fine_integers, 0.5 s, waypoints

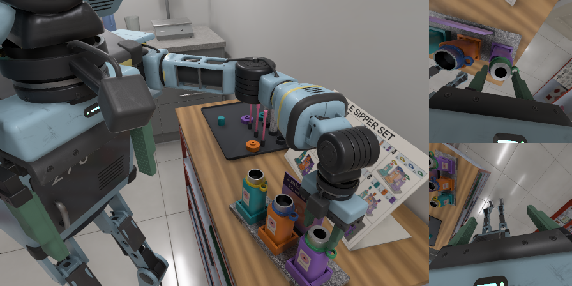R 395 -174 458, 0 0 -100, 0 -100 0, 110. L 599 123 182, 0 -1 -100, 85 -53 0, 53. Base. Camera 587 -290 658, -40 71 -57, 88 48 -2
39527,-17417,45800,-31408,-7,-23,11000,59869,12260,18182,27405,15292,-112,5270,0,0,0

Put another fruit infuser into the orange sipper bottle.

39531,-17416,45799,-31409,-8,-24,11000,58715,14617,20376,27333,15408,-112,5600,-11,11,-1
